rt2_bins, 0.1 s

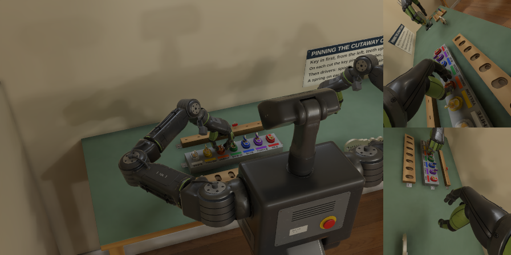R 446 -345 957, -1 -1 -100, 58 81 -1, 50, tips 15 14 124, 24 79 125, 6 79 125, -10 40 66, -21 39 60. L 477 48 862, 1 -4 -100, 2 100 -4, 18, tips 15 -30 124, 24 -63 125, 7 -63 125, -10 -41 64, -22 -40 58. Base. Camera -745 488 1998, 75 -20 -63, -29 -96 -4

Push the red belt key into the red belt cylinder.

0 128 128 128 128 128 128 122 128 128 128 128 128 128 128 128 128 128 128 128 128 128 128 130 127 138 132 129 129 207 128 128 128 128 128 128 128 128 128 128 128 128 129 128 129 128 128 128
